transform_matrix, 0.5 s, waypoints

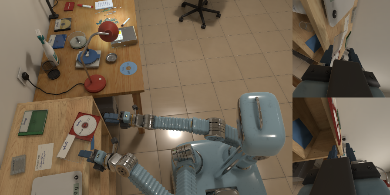R 246 590 872, 23 97 0, 0 0 100, 30. L 37 676 922, 37 85 -37, 15 34 93, 52. Camera -292 395 1871, 54 -2 -84, -10 -99 -4
right matrix: -0.972 0.002 0.233 0.246 0.233 0.003 0.972 0.590 0.001 1.000 -0.004 0.872; gripper: 0.030
left matrix: -0.917 0.147 0.371 0.037 0.399 0.342 0.851 0.676 -0.002 0.928 -0.372 0.922; gripper: 0.052

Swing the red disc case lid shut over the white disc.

right matrix: -0.972 0.002 0.234 0.257 0.234 0.002 0.972 0.631 0.002 1.000 -0.003 0.866
left matrix: -0.917 0.147 0.370 0.042 0.398 0.341 0.851 0.690 -0.002 0.928 -0.372 0.903
